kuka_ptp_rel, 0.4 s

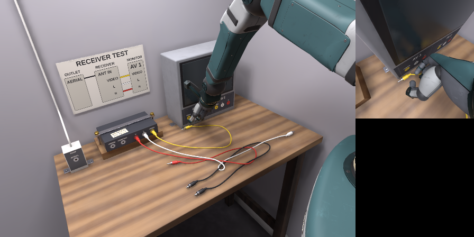R joints 32 62 86 2 66, 633 -315 39, 45 37 -82, 11 -93 -36, 12, tips 17 28 106, 17 66 108, 6 43 74. Torso joints 717. Camera 151 368 568, 54 -66 -52, -80 -59 -8

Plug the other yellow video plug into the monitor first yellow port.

PTP_REL {A1 1.85, A2 3.89, A3 -3.56, A4 -1.83, A5 -7.20}
GRIP(11.4)
